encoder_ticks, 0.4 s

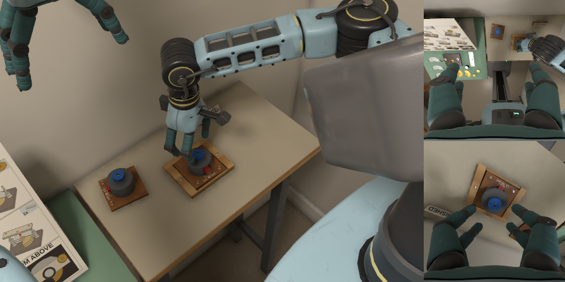R joints 89 26 -99 85 -90 81 120, 510 -88 88, 0 0 -100, -48 87 0, 57, tips 18 -38 131, 19 36 131, -19 30 131, -19 -30 130. L joints 132 14 -100 58 -55 111 -43, 485 86 446, 0 0 -100, 0 -100 0, 112, tips 19 66 131, 19 -66 131, -19 -66 131, -19 66 131. Torso joints 726. Base. Camera 46 187 765, 51 -36 -78, -62 -78 -4
3065,2346,926,3020,1022,2968,3417,57,18,-38,131,19,36,131,-19,30,131,-19,-30,130,3549,2204,907,2708,1425,3314,1562,112,19,66,131,19,-66,131,-19,-66,131,-19,66,131,726,0,0,2048

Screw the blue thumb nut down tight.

3167,2473,959,3158,1095,3054,3422,60,18,-38,131,19,38,131,-19,37,131,-19,-38,131,3549,2203,907,2706,1425,3315,1561,112,19,66,131,19,-66,131,-19,-66,131,-19,66,131,725,0,0,2048
